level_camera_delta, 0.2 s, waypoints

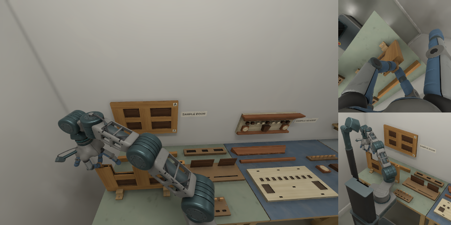R -352 509 351, 0 100 3, -5 -3 100, 0, tips 0 -8 155, 105 0 153, 0 11 157, -97 0 156. Base. Camera 785, 0 52 86, 100 0 0

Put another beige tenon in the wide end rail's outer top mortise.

R500528500500500499500t500532473i500500500m500450445r500500500 B500500500
